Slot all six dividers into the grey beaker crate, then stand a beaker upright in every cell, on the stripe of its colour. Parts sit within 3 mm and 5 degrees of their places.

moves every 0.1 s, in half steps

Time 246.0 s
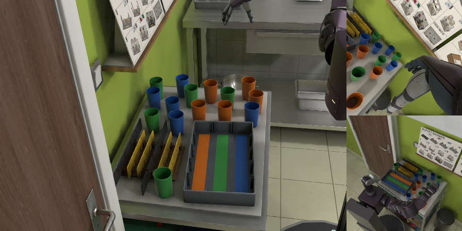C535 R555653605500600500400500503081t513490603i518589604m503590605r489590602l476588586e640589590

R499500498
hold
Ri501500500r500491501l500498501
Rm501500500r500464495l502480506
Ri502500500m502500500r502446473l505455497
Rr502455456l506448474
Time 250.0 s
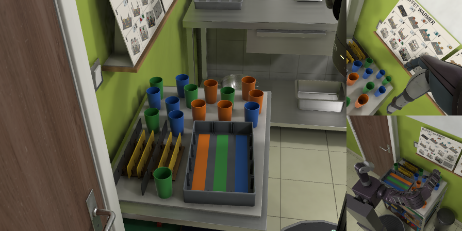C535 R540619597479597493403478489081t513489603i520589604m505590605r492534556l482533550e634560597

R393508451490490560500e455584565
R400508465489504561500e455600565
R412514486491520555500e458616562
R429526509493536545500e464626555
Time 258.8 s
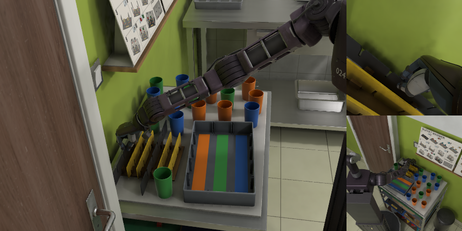C535 R449721511488599503403488522000t513531603i519541604m505541604r492534550l483533546e539656517

hold
hold
R504498498r500498500l500501499
hold
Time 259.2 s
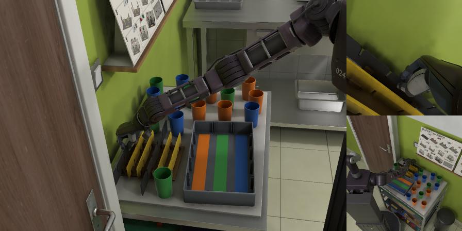C535 R449721511488599503403488522000t513531603i519541604m505541604r492533549l482533544e539656517

hold
hold
hold
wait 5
Re504506494
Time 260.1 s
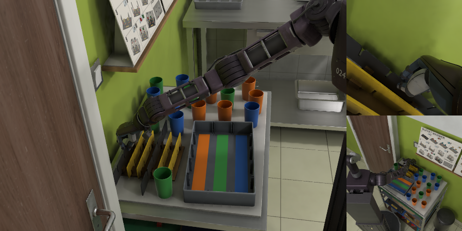C535 R449721511488599503403488522000t513531603i519541604m505541604r492532549l482534544e540656517

Re507512486
Re509514481
Re506512480
Re506510480
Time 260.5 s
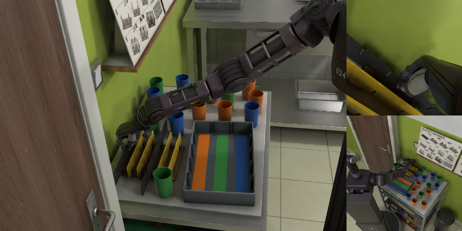C535 R449721511488599503403488522000t513531603i519541604m505541604r492532549l482534544e541659514

Re505508478
Re504506476
Re502504477
Re502504477
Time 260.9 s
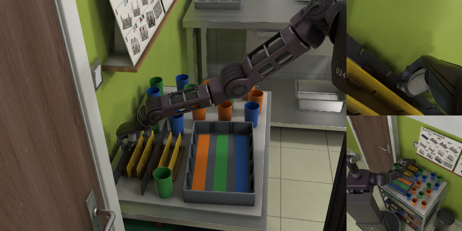C535 R449721511488599503403488522000t513531603i519541604m505541604r492532549l482534544e542660510

R502488499
R504474498
R504446500e516516497
R504418500
